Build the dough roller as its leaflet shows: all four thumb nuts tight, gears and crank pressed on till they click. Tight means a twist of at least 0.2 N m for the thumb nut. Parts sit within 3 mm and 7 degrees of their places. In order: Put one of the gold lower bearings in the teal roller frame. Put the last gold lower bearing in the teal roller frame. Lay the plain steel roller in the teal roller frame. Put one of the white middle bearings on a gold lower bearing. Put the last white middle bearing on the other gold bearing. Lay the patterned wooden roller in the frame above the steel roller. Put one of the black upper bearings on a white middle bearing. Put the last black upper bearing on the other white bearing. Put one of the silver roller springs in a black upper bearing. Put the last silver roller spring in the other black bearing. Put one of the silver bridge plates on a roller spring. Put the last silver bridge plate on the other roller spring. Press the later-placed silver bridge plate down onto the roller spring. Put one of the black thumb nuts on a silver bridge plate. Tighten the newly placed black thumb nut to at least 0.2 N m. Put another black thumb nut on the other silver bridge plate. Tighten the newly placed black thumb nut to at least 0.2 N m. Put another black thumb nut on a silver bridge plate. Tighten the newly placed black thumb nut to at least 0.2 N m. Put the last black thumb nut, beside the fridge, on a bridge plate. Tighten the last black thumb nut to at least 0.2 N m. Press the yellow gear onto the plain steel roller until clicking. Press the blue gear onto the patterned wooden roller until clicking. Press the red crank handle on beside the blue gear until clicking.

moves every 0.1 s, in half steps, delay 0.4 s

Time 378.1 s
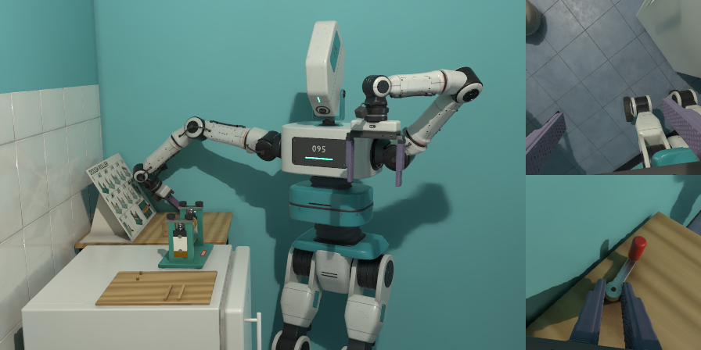C511 R423652838559571538555500416021e442560801 L580583638500600500414500551128e650516666

R500432500
R500408500
R503396500
R503394500
R501410499
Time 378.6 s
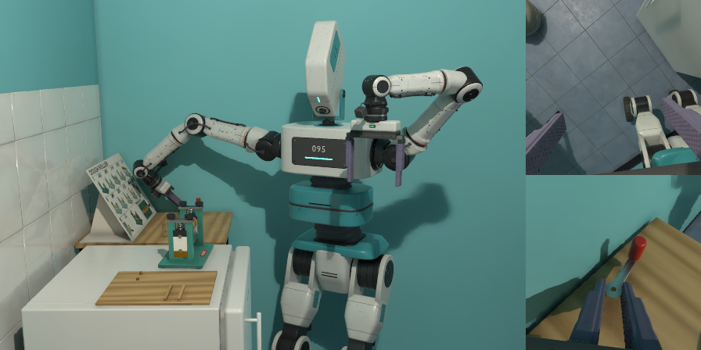C511 R422644838559571538555500416021e443553799 L580583638500600500414500551128e650516666

R500434500
R500462500
hold
R500498500
hold
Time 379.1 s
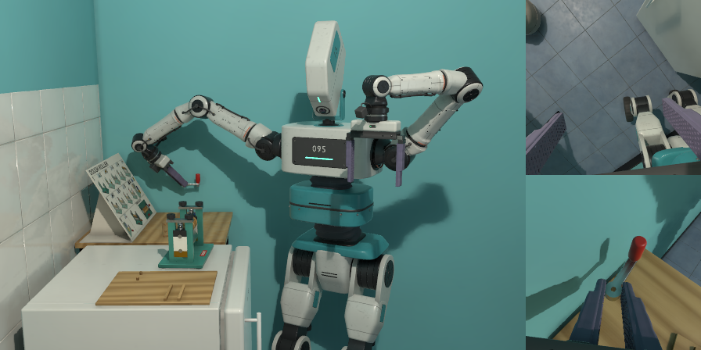C511 R423619837559571538555500416021e448537795 L580583638500600500414500551128e650516666

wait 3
R501500501
hold
R501500501
R500500500
R500500500
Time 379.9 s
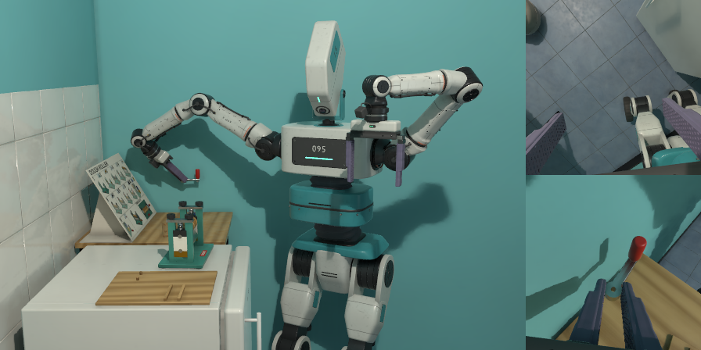C511 R423617837559571538555500416021e448536795 L580583638500600500414500551128e650516666

R500498500 L500498500
R500488500e503488506 L500488500e499488499
R500470500e503472506 L500472500e499470499
R500460500e501460501 L500460500e499458501
R500456500e500458500 L500456500e499458501
R499458499e500460500 L500460500e500460500
R500470500e499468501 L500472500e500468497
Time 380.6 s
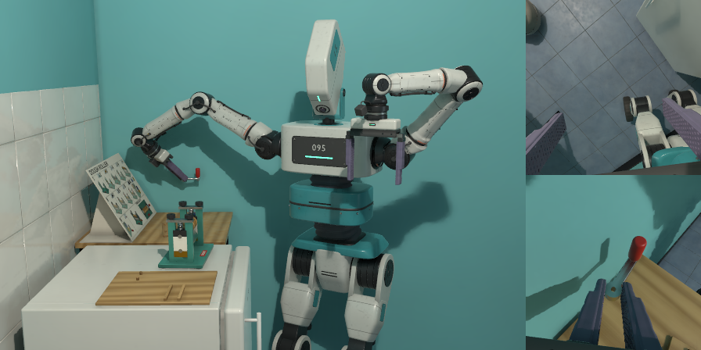C511 R423614838559571538555500416021e448533795 L580580638500600500414500551128e650513666

hold
hold
hold
hold
hold
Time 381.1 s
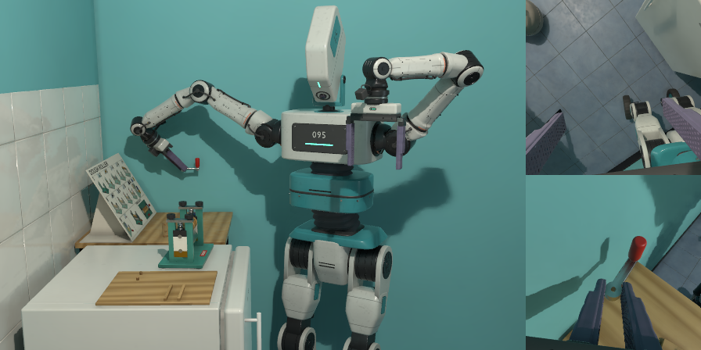C511 R423605838559571538555500416021e448524796 L580571638500600500414500551128e650504666

B500500501
B500500511
B500500527
R499498496 L503500500 B500500544
L504500499 B500500556
B500500562
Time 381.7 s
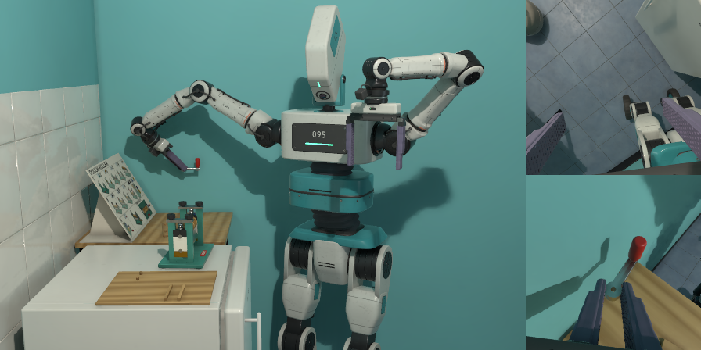C511 R423605838559571538555500416021e448524796 L580571638500600500414500551128e650504666

R500500500 B500500562
B500500555
B500500542
B500500526
R500500503
